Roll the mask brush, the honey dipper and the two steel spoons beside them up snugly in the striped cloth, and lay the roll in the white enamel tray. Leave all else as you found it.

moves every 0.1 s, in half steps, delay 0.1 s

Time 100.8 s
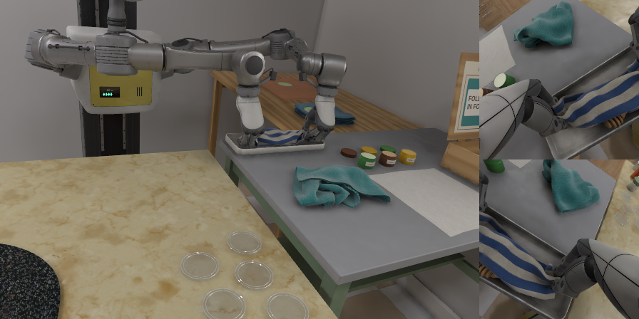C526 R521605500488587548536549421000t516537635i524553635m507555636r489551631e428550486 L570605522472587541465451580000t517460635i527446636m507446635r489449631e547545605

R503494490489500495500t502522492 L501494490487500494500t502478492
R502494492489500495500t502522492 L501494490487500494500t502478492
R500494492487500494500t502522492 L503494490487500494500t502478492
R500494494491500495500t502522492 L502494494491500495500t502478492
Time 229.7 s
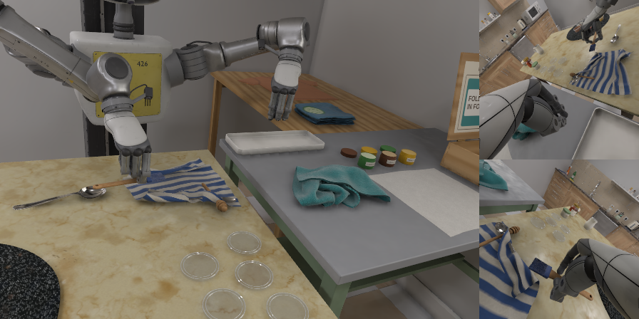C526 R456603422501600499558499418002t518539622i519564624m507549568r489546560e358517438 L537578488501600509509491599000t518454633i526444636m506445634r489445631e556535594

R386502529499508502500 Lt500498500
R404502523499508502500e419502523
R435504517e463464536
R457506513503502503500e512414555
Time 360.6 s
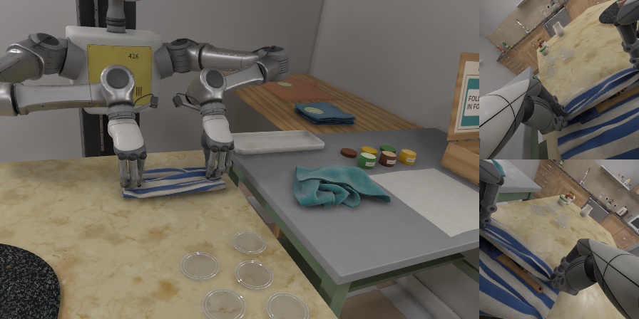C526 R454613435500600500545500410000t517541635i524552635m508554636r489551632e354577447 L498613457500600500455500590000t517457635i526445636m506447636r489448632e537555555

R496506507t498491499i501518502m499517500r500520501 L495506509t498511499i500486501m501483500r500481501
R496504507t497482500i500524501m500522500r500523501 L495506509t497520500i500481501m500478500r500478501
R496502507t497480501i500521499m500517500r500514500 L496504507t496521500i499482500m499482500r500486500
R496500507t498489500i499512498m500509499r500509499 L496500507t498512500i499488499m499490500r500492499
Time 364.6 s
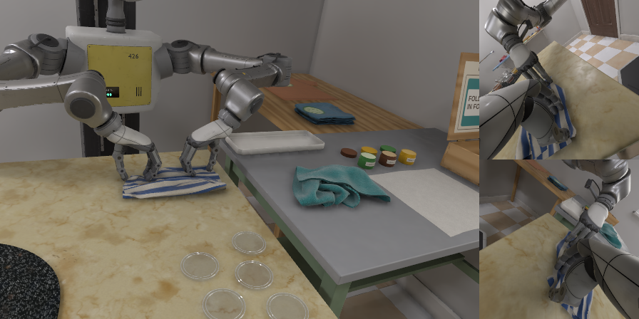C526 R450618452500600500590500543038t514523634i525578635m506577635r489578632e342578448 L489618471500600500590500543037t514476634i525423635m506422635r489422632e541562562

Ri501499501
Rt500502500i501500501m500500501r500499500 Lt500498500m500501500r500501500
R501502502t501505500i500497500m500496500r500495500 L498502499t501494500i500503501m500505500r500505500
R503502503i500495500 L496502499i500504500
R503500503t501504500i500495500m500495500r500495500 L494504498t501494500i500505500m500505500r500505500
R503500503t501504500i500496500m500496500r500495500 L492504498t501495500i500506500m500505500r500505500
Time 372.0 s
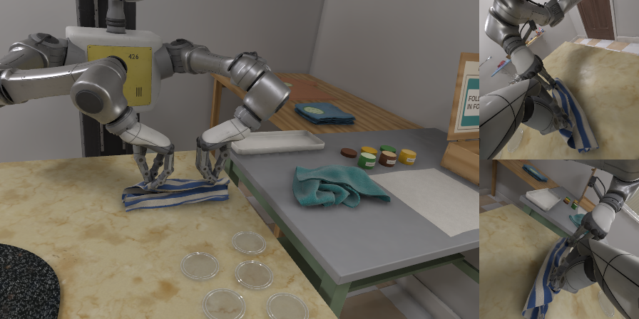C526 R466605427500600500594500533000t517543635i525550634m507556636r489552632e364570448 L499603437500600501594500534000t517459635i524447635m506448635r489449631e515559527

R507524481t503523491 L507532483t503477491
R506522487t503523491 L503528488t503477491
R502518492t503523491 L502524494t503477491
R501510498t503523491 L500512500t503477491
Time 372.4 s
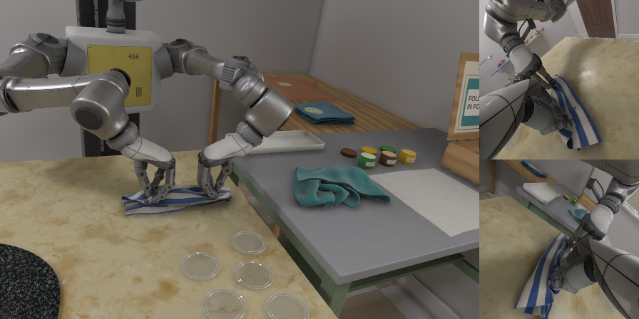C526 R468611421500600500594500533000t517543635i525550634m507556636r489552632e368572449 L501611432499600500594501534000t517458635i524447635m506448635r489449631e507562521

Rt503523491 L499502504t503477491
Rt503523491 Lt503477491
Rt503523491 Lt503477491
Rt503523491 Lt503477491
Rt503523491 Lt503477491
Rt503523491 L496498507t503477491
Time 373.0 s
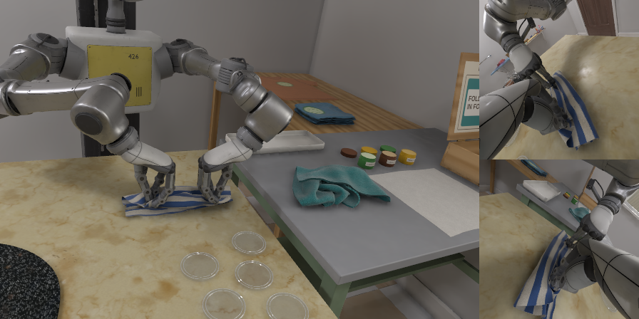C526 R468613421500600500594500533000t517543635i525550634m507556636r489552632e368573449 L501613431500600500594500534000t517458635i524447635m506448635r489449631e505563520

Rt503523491 Lt503477491
Rt503523491 Lt503477491
Rt503523491 Lt503477491
Rt503523491 Lt503477491
Rt503523491 Lt503477491
R498500501t502517493i498496498m500496497r500504500 L500500506t502483493i499506497m500501498r500496501
R498502501500502500500t499500498i501509502m500508500r499514501 L500502506500498500500t499499497i501490502m501488500r500488501
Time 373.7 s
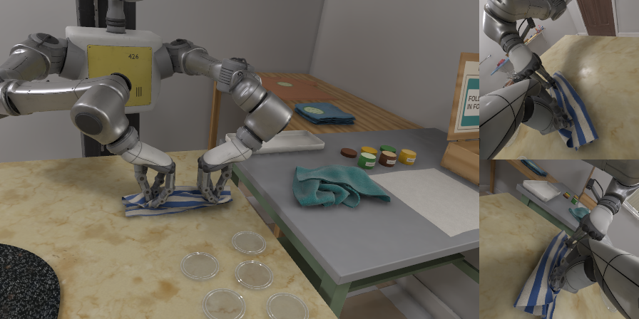C526 R468613421500600500594500533000t517543635i525550634m507556636r489552632e368573449 L501613431500600500594500534000t517458635i524447635m506448635r489449631e506563521

R496502501500506500500t497485499i501521502m500517499r500526502 L502500507500494500500t498514499i501479501m501479501r500478501
R494498500500510500500t497481500i501522501m499516500r500518500 L504498507500492500500t497518500i501480500m500476502r500476501
R489494501500512500500t497484500i500519500m500513500 L508494510500488500500i500479497m500485500r500485499
R487492501500516500500i500512499m500508500r500505498 L506492510500484500500t499508500i500489498
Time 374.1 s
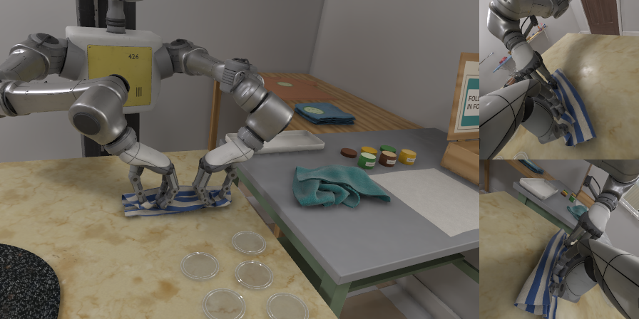C526 R467613420500600500596500528026t515528635i525569636m506571635r489574633e366574448 L502613431500600500593500538028t515472634i525430636m507426636r489425633e508563522

R487484501500522500500 L508484510500476500500i500495500
R489474501501530498500 L508474510500470500500i500500501e538484535
R489462503501534498500 L508462510498466499500
R488454505500536500500 L506452510498464499500
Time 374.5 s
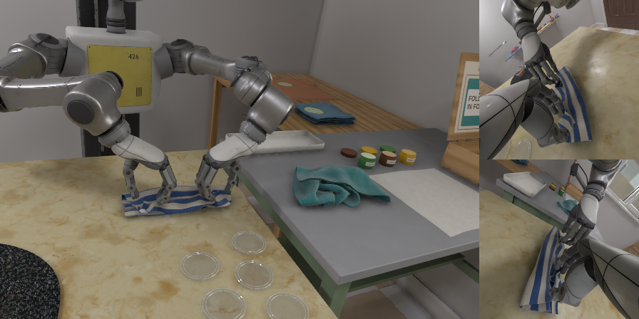C526 R465610420500600500599500511037t514524634i525578636m507577635r489578631e361572448 L504609433500600501584499554038t514476634i525422635m507423635r489422631e517562529

R493462504500526500500 L502464509499474502500
R498480501500514500500 L501480504499488502500
hold
hold
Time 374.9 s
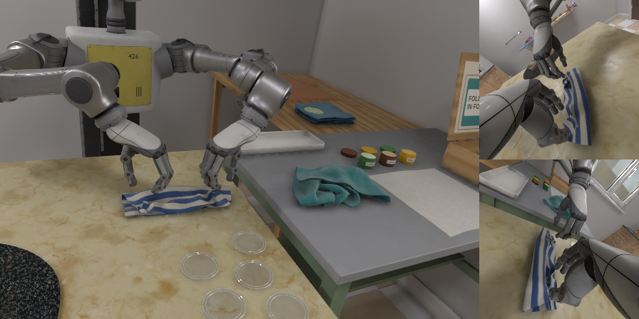C526 R464604420500600500600500495038t514524634i525578635m507578635r489578631e356569447 L504604434500600500575500566038t514477634i525422636m507422635r489422631e522557535

hold
R497498503
hold
hold
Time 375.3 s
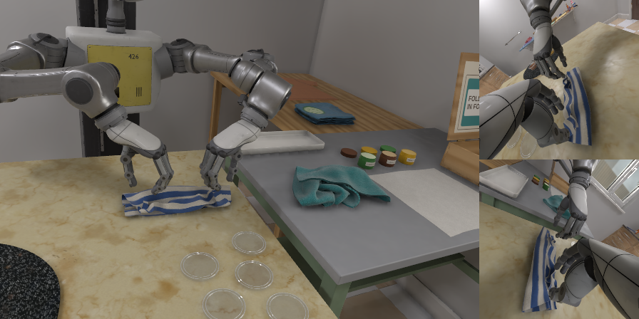C526 R464604420500600500600500495038t514524634i525578635m507578635r489578631e356569447 L504604434500600500575500566038t514477634i525422636m507422635r489422631e522557535

hold
R495498503500516500500t500498500i500501500m500502500r500502500 L501498504500484500500t500502500i500498500m500497500r500497500
R490496506502534499500t499495500i500505500m500505500r500505500 L504496509499468502500t499505500i500494500m500494500r500494500
R488496507502542499500t499491500i500508500m500509500r500508500 L507496512499460502500t499509500i500491500m500491500r500491500
R488496507503542497500t498489500i499510500m500510500r500510500 L505496514501460504500t498511500i500490500m500490500r500490500e523484531
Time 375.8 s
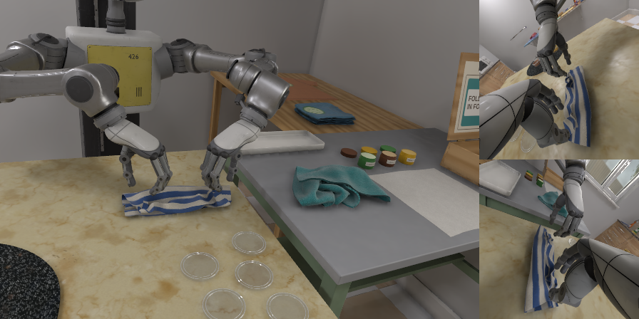C526 R463604420500600501599500484041t514522634i525579636m507580635r489581631e354569447 L505604434499600500568500574042t514478634i525420636m507420635r489419631e525556538

R488498505503542497500t498489500i499511500m500511500r500511500 L505498512501460504500t498511500i500489500m500489500r500489500e517476528
R486498505502542499500t498489500i500511500m500511500r500511500 L505498512501460504500t498511500i500489500m500489500r500489500e515478527
R488498507502542499500t499492500i500508500m500508500r500508500 L505496512499460502500e513480522
R488498507502542499500 L505496512499460502500
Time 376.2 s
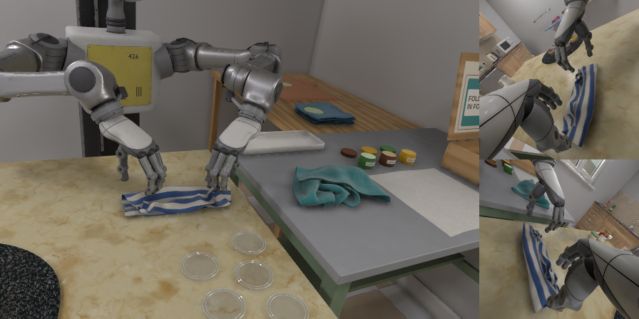C526 R460603421503600502589499455068t512509634i525593636m507593635r489594631e350569447 L506604436497600501544501590069t512492634i525406636m507406635r489406631e530551545

R488498507502542499500 L505498512499460502500
R488496505502542499500e506496500 L506498510501460504500
R488496505502542499500 L504498509501460504500
R488496505502542499500 L505498512501460502500
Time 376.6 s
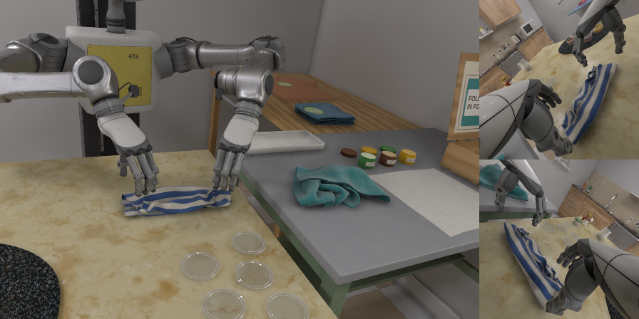C526 R458603422505600503572499430077t511504634i525597636m507597635r489598631e349569447 L507603438495600500516501599077t511496634i525402636m507403635r489402631e532547550

R488500507502542499500 L505498512501460502500
R488498507502542499500 L505498512501460502500
R488498507502542499500 L503496511499460504500
R490496506502538499500 L503496511499462502500
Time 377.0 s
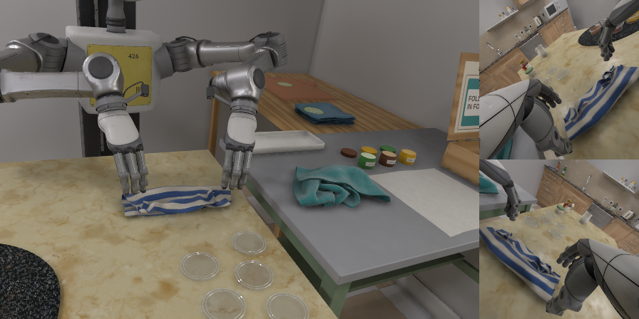C526 R456603423508600503547499412077t511504634i525597636m507597635r489598631e351569447 L509603440493600499487500599077t511496634i525402636m507402635r489402631e533544552

R493496504500524500500 L502498507499476502500
hold
hold
hold
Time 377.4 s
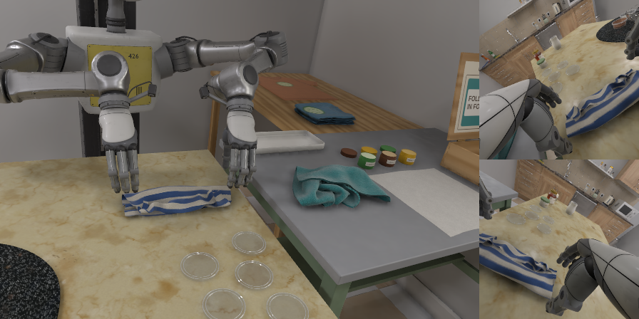C526 R454603424509600502530500405077t511504634i525597636m507597635r489598631e353569447 L509603441492600497470500595077t511496634i525402636m507402635r489402631e533544553

hold
R507514489500488500500t500498500i500503500m500503500r500503500 L495510495510510501500t500502500i500498500m500498500r500498500
R516530480500480500500t499494500i500507500m500506500r500506500 L492522490518518503500
R515540477500480500500i500506500m500506500 L490530485519520505500r500498500
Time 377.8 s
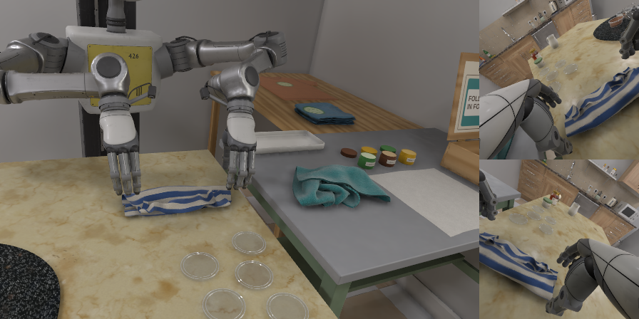C526 R455605422508600503535500406080t511503634i525599636m507599635r489600631e353570447 L509604440491600502474496597079t511497634i525401636m507402635r489401631e532544551

R509540484500486500500 L493532488515516504500
R504538495500492500500e498520501 L495532495510510503500e483516470
R500536500e498520501 L498532501
R499530502e498516501 L499528504
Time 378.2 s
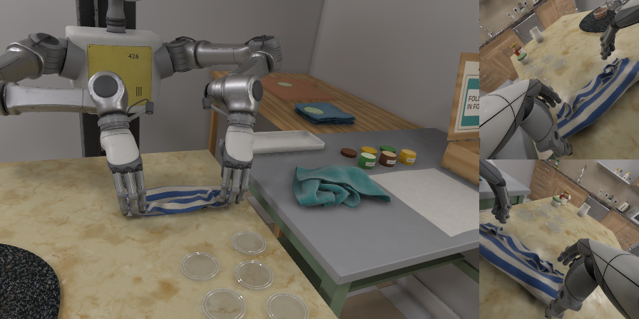C526 R457613419507600504543501410089t510498634i525604636m507604635r489604631e353574447 L507611438489599513484486598081t511498634i525401636m507401635r489400631e528546544

R499524502e504518501 L499526502
R499512502e504512501
Re502504501 L499504502
hold
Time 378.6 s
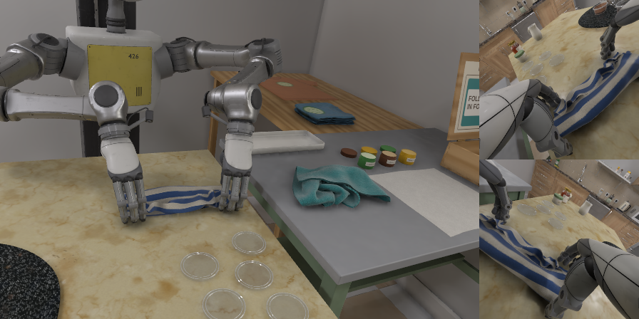C526 R458617419508600504543500410089t510498634i525604636m507604635r489604631e353577447 L507616438489599512484486598081t511498634i525401636m507401635r489400631e528549544

hold
Ri500499500m499498501r500498500 Li500501500m500502500r500502500
Rt501503500i500496500m500495501r500495500 Lt501497500i500504500m500505500r500505500
Rm500495500 Lr500505500
Ri500496500r500495500 Li500504500m500505500r500505500
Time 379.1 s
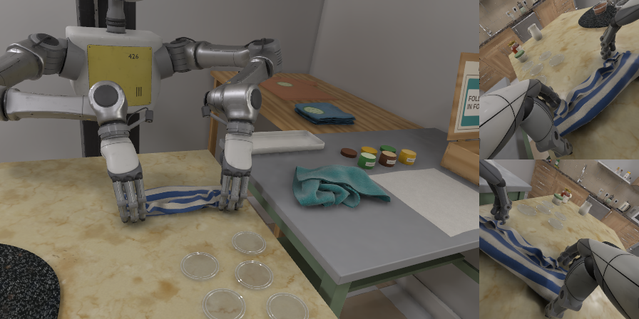C526 R457617419508600504543500410086t510500634i525601636m507603636r489600631e353576447 L507616438489599512484486598077t511496634i525403636m507403635r489403631e528549544

Rt501503500i500496500m500495500r500495500 Lt501497500i500504500m500505500r500505500
R499500502i500496500m500495500r500495500 Lt501496500i500504500m500505500r500505500
Rt501503500i500496500r500495500 Li500504500m500505500r500505500
Rt501503500i500496500m500495500r500495500 Lt501496500i500504500m500505500r500505500
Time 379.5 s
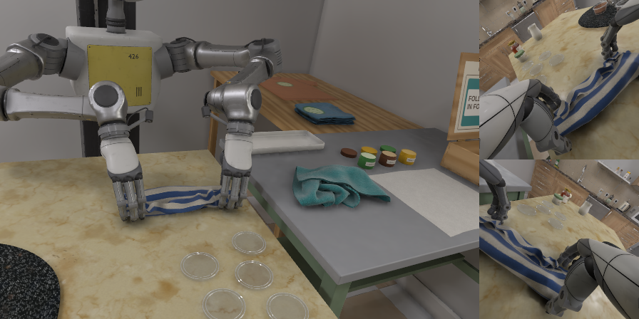C526 R457617419508600504543500410078t511504634i525596636m507598635r489594631e353576447 L507616439489599512484486598067t512492634i525408636m507409635r489409631e528549544

Rt501503500i500496500m500495500r500495500 Lt501496500i500505500m500505500r500505500
Rt501503500i500496500r500495500 Lt501496500i500504500m500505500r500505500
Rt501504500i500496500m499495500r500495500 Lt501496500i500505500m500505500r500505500
Ri500496500m499495500r500495500 Lt501495500i500505500m500505500r500505500
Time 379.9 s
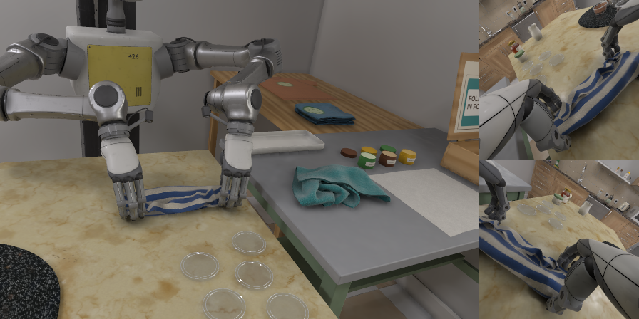C526 R457617419508600504543500410070t511507634i525591636m507595635r489588631e353576447 L507616439489599512484486598057t512488634i525413636m507415635r489415631e528549544

R499502502t501504500i500496500r500495500 Lt501495500i500505500m500505500r500505500
Rt501504500i500495500m500495500r500495500 Lt501495500i500505500m500505500r500505500
Rt501504500i500495500r500495500 L499500502t501496500i500506500m500505500r500505500
R498500501t501504500i500495500m500495501r500495500 L499504502t501496500i500506500m500505500r500505500
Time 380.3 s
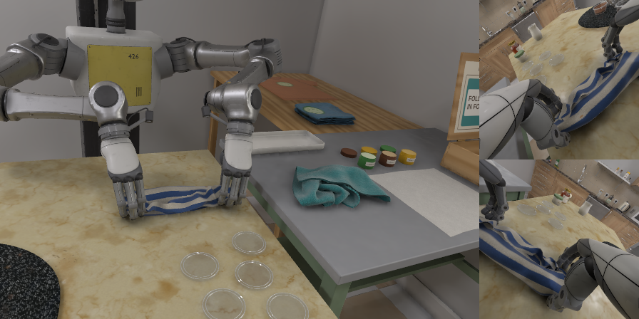C526 R458618419508600504543500410061t512512634i525586636m506591635r489582631e353576447 L507616439489599512484486598045t513482634i525419636m507422635r489422631e528549544

Rt501505500i500495500r500495500 L497504503t501496500i500506500m500505500r500505500
Rt501505500i500495500m500495500r500495500 L497504503t501496500i500506500m500505500r500505500
R499502504t501505500i500494500m500495500r500495500 L499504502t501495500i500506500m500505500r500505500
Rt501504500i500494500m500495500r500495500 L499504502i500506500m500505500r500505500
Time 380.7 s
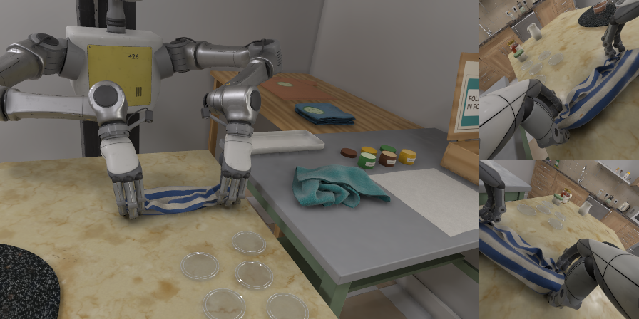C526 R457617419508600504543500410050t513517634i525580636m507588635r489576631e353576447 L507617439489599512484486598033t514477634i525427636m507428635r489428631e529549544

Rt501504500i500494500m500495500r500495500 Lt501496500i500506499m500504500r500505500
Rt501504500i500494500m500495500r500495500 L499504504t501496500i500506499m500504500r500505500
Rt501504500i500494500m500495500r500495500 Lt501495500i500505500m500504500r500505500
Rt501504500i500494500m500495500r500495500 Lt501495500i500504500r500505500
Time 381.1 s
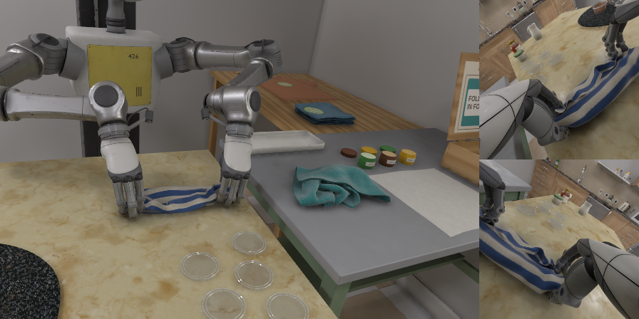C526 R457617419508600503543500410040t514522634i525572636m507584635r489569631e353576447 L507617439489599512484486598022t515472634i525434635m507434634r489434631e529550544

Rt501504500i500494500m500495500r500495500 Lt501495500i500504500m500503501r500505500
Rt501504500i500493499m500495500r500495500 Lt501495500i500505500m500503501r500505500
Rt501504500i500493499m500495500r500495500 Lt501495500m500504501r500505500
Rt501504500i500494500m500495500r500495500 Lt501495500i500505500m500504500r500505500
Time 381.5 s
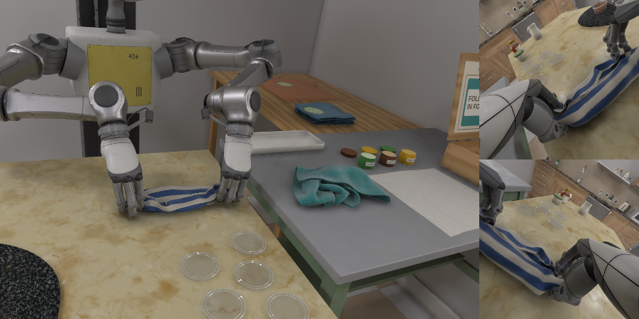C526 R457617419508600504543500410030t515527634i525564635m507580635r489563631e353576447 L507617439489599512484486598012t516467634i525439636m507438635r489441631e529550544

Rt501504500i500496500m500495500r500495500 Lt501495500i500506500m500505500r500505500
Rt501504500i500495500m500495500r500495500 Lt501495500i500506500m500505500r500505500
Rt501505500i500494499m500495500r500495500 Lt501494500i500507499m500504500r500504500
Rt501505500i500494500m500496500r500494500 Lt501494500m500505500
